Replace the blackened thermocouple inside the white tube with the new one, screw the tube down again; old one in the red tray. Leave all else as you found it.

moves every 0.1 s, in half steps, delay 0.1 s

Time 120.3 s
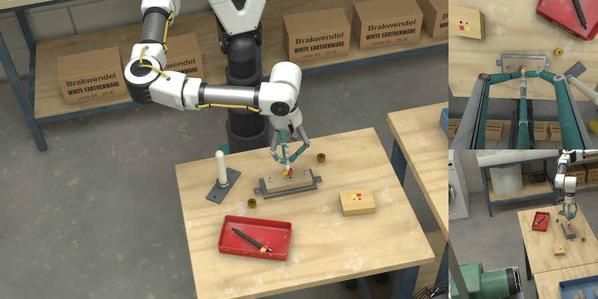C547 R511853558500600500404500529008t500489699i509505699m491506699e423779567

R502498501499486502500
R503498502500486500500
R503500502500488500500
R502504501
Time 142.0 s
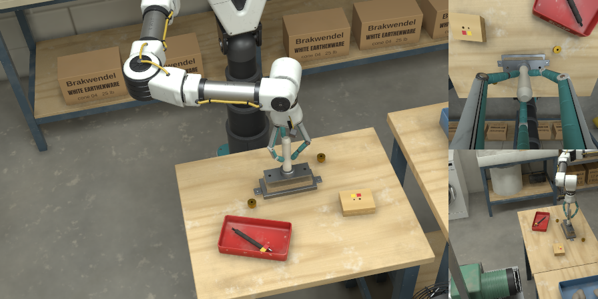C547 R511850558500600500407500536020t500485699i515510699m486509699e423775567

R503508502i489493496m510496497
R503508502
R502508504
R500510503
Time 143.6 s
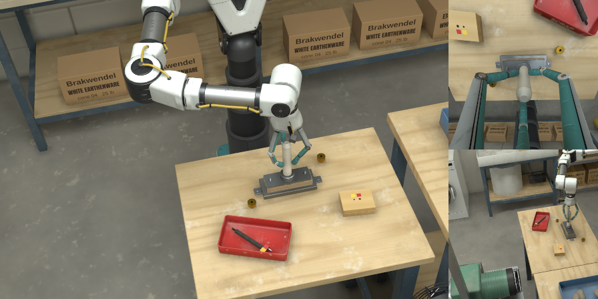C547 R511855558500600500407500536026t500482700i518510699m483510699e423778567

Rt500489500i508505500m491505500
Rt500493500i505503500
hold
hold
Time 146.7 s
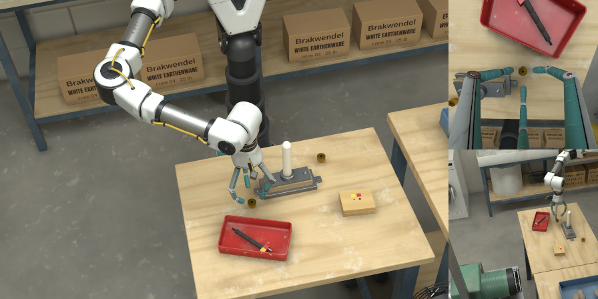C547 R484869541500600500405500532050t500469700i527516699m473516699e402783573

R500544503t500506499i494496499m506496499
R502556504t500503500i498499500m501499500
R503548502t500503500i497498500m503498500
R503530502t500499501i501501501m499501501
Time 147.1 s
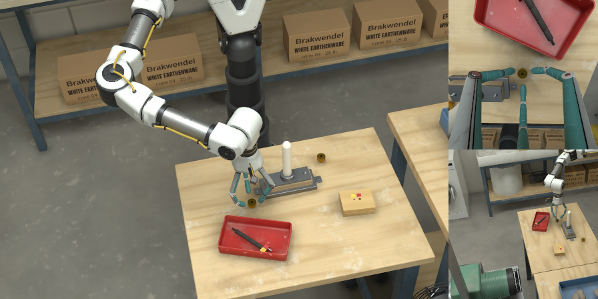C547 R484875541500600500405500532042t500473699i523513699m476514699e403786573

Rt500499500
hold
hold
hold
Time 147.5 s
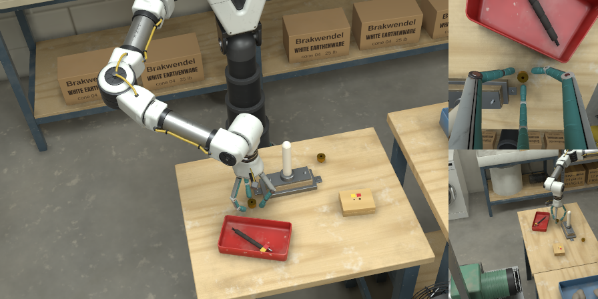C547 R484879541500600500405500532044t500471700i524514700m476514700e403787574

Rt500503500i497498500m503498500
Rt500509500i492495500m507496500
Rt500512500i489494500m510494500
Rt500507500i495497500m506497500
Rt500505499i493496498m507496498
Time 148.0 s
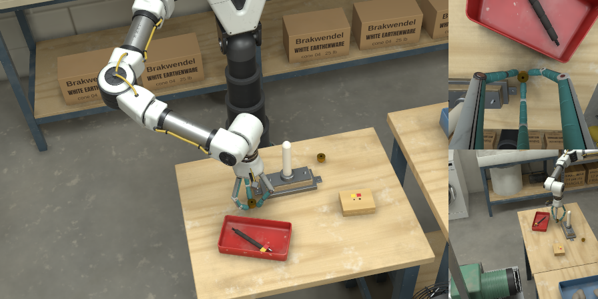C547 R484879541500600500405501532024t500482700i515509700m484509700e403787573

Rt500507497i489493496m510494496
Rt500511496i484491494m515491494
hold
R500492503i486492494
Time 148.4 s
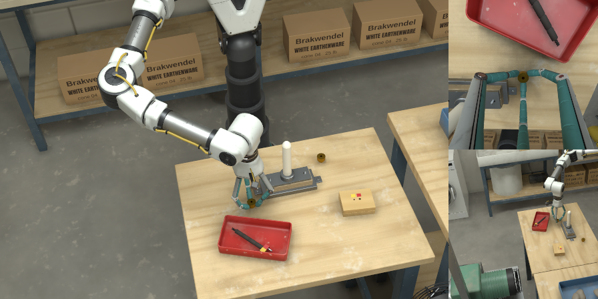C547 R484879541500600500405500532020t500483699i514508699m485509699e403787574

R500466503m513492495
R502436504
R512414514
R525414529
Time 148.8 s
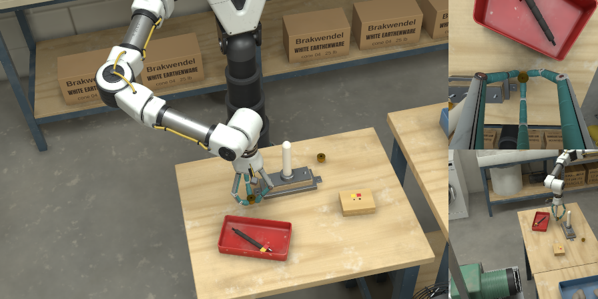C547 R484873541500600499405501532020t500483699i514508699m485508699e402786573

R547436548
R562466564
R565490570
R562504564
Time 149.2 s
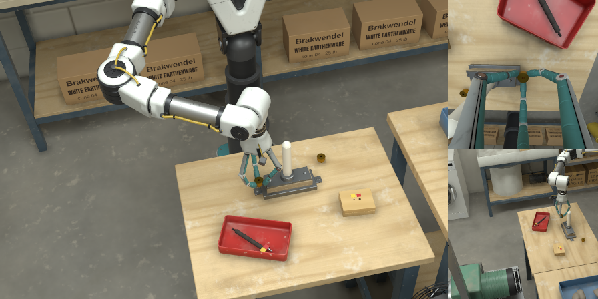C547 R492863549500600499405501532020t500483699i514508699m485508699e405781572

R541518546
R522526524
R507524510500504500500
R502514504500512500500
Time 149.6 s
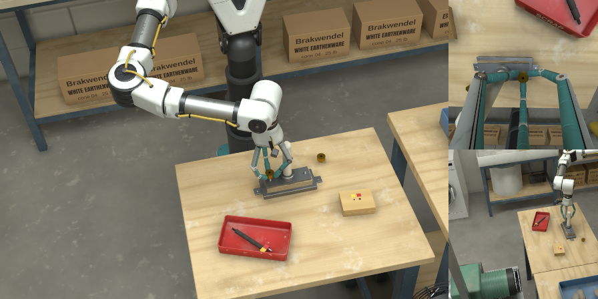C547 R498866556500600499405500532020t500483699i514508699m485508699e411784570

R500506503501544498500e496504502
R500500503501580498500
R500498503500606500500
R500498503500616500500
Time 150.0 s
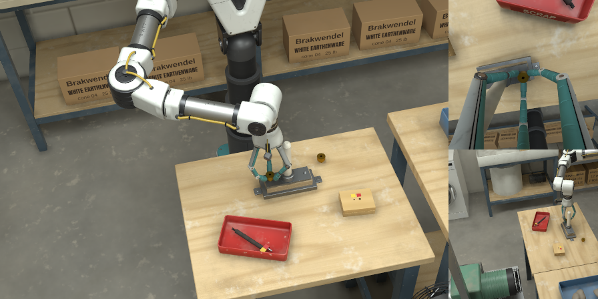C547 R498868556501600500419501559020t500483699i514507699m486509699e411785571

R500498503502618501500
R500498503500612500500
R500494503500580500500
R500490503500542500500
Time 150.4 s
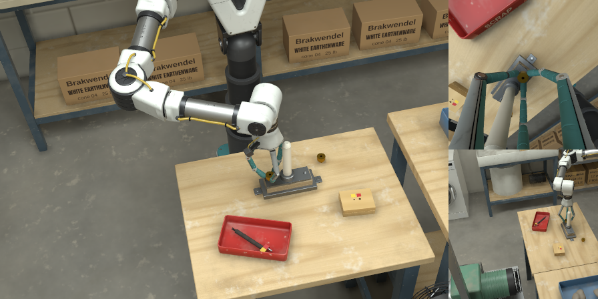C547 R498868556500600500474500597020t500483699i514507699m486509699e411787571

hold
hold
hold
R500496503499496502500t500508497i490495496m510493496
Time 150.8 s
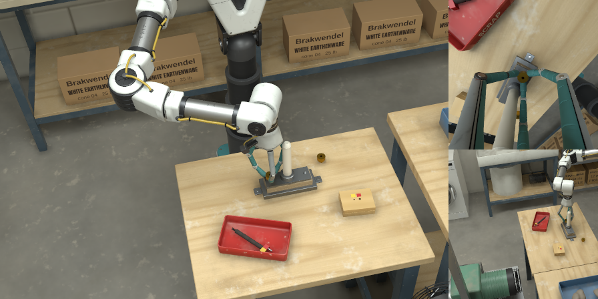C547 R498867556500600500485500599020t500483699i514508699m486509699e411788571

R500500503499486502500t500503499i496498499m503498499
R500502503500456500500t500499500i501500500m500501500
R500500503500424500500t500499500i501501500m499501500
R500500503500400500500t500498500i502500500m499501500
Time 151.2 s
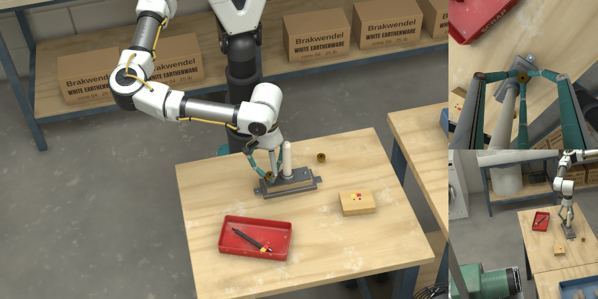C547 R498868556500600500470500596023t500482699i515509699m484509699e411787571

R502500504500388500500t500498500i502501500m499501500
R502500504500384500500t500494500i506503500m496503500e501482496
R503498502500388500500t500491500i509505500m492505500
R502496501498422499500
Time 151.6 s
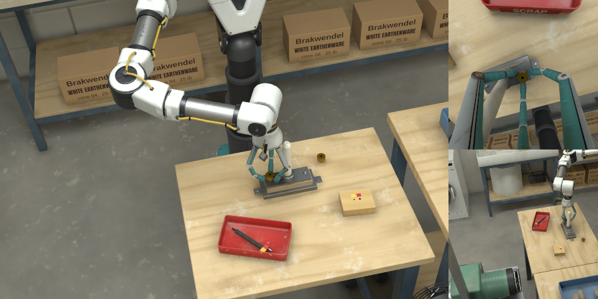C547 R498868556500600500418500557033t500476699i519511699m481511699e411786571

R500498503500460500500i504503500
R500498503500486500500m498501500
hold
hold
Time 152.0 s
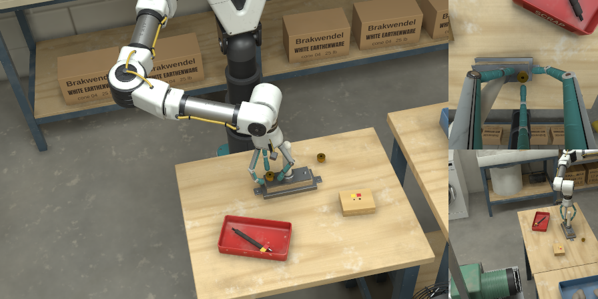C547 R498868556500600500406500534045t500471699i525514699m475515699e411784570

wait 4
R505494484
R509490469
R514490468
R517494480
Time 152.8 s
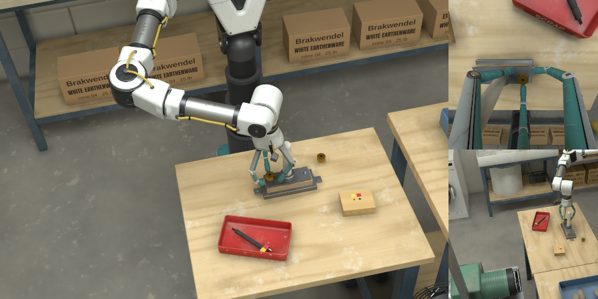C547 R499867554500600500406500534045t500471699i525515699m475515699e412783570

R520496487t500500501
R516496485m505495499
R513498480m507493499
R508498473m510491499
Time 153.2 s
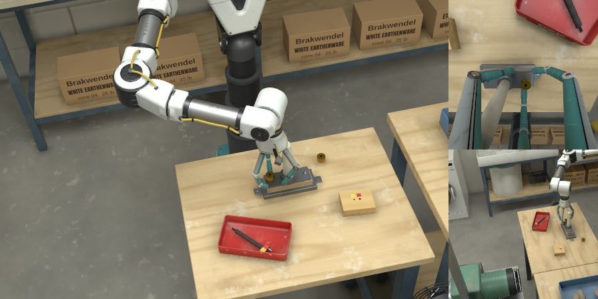C547 R501867551500600501406500534052t500471700i525515699m468521700e415783569

R499498469m514491498
R485498466m517493497
R470498477m517497497
R458498493m512500498
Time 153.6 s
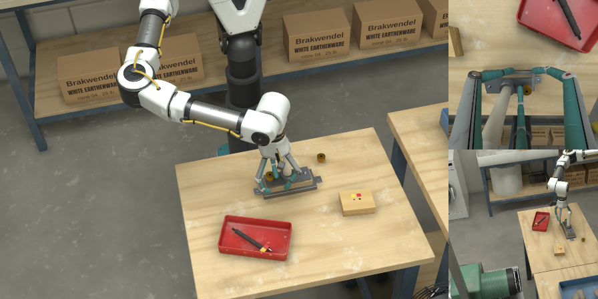C547 R502867546501600501406500534047t500471700i525515699m470508700e417783569

R461498515m505505500
R476498532m496505501
R497498538m493505502
R515498534m494503501
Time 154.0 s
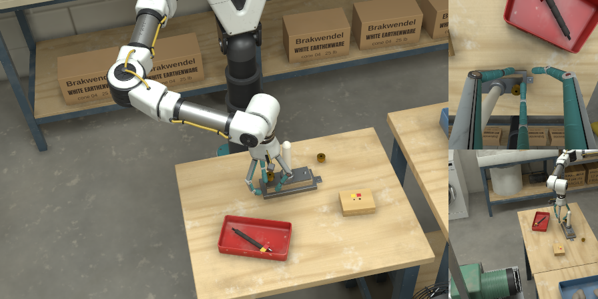C547 R496867546501600500406501534041t500471700i525515699m481511698e410783570

R525498527
R528498519m497500500
R527498511m494497501
R528496503m494496501
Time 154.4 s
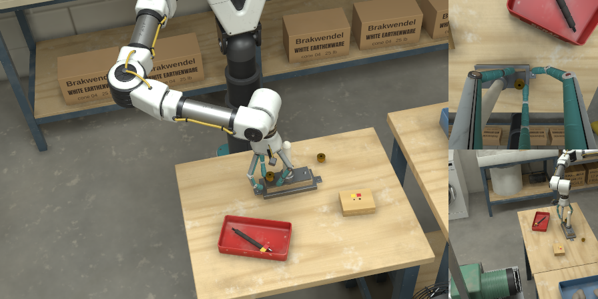C547 R498867551500600500406500534045t500471700i525515699m480520699e412783570

R525496494m496493500
R521496486m499490499
R514498478m502487499
R509498474m506487498
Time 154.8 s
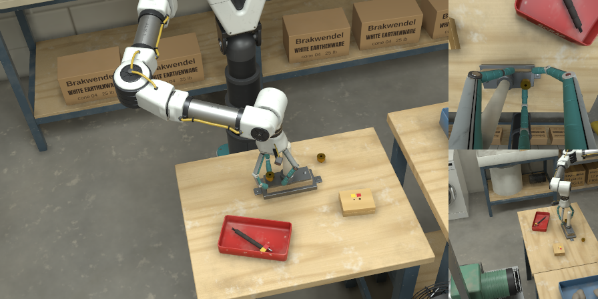C547 R501867551500600501406500534052t500471700i525515699m467521701e415784569

R499498469m510490498
R485498471m509495498
R470498480m506498499
R461498495m504501500
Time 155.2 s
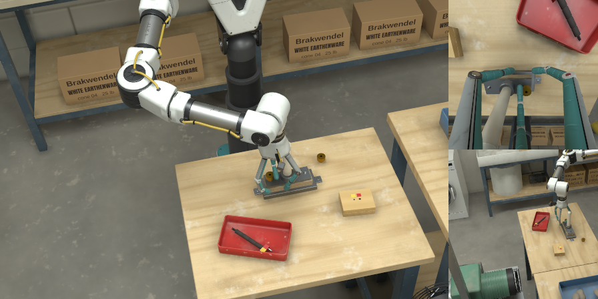C547 R502867546500600500406500534045t500471700i525515699m472505698e416784569

R465498516m501504501
R476498532m499506501
R495498539m496509502
R514498538m494510502
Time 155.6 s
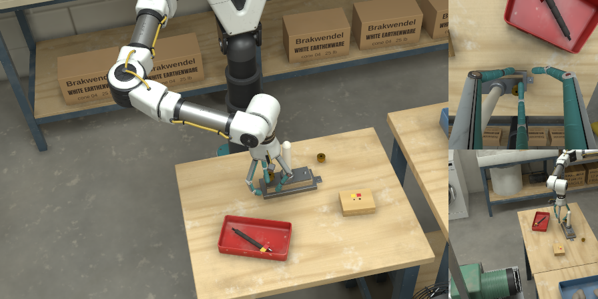C547 R496867546501600500406501534039t500471700i525515699m481506697e410783570

R525498529m492508502
R530498517m493504501
R527498508m494500501
R524498501m497496500
